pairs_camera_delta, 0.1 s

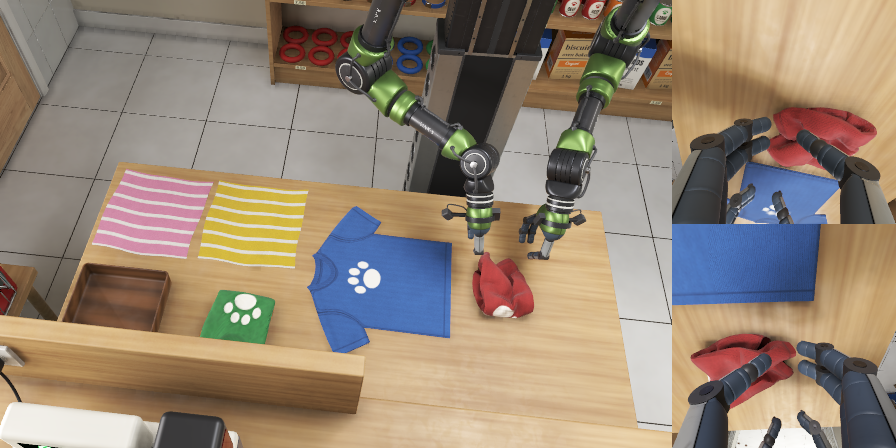R 344 44 1503, 13 56 82, 6 -83 56, 27, tips 0 -22 145, 12 22 146, -12 22 146. L 475 55 1501, -20 55 81, 9 83 -55, 27, tips 0 22 145, 12 -22 146, -12 -22 146. Base. Camera 1356, 4 -56 -83

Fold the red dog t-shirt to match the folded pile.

R: position x=+26 y=+4 z=+14 rotation rx=-0.1 ry=+2.2 rz=-0.3 grip=-3 thumb thumb_x=+0 thumb_y=+1 thumb_z=+1 index index_x=+0 index_y=-1 index_z=+1 middle middle_x=+0 middle_y=-1 middle_z=+1 | L: position x=-18 y=+2 z=+14 rotation rx=-0.4 ry=-0.8 rz=+2.0 grip=-3 thumb thumb_x=+0 thumb_y=+0 thumb_z=+0 index index_x=+0 index_y=+0 index_z=+0 middle middle_x=+0 middle_y=+1 middle_z=+0 | base forward=+0 left=+0 turn_left=+0.0
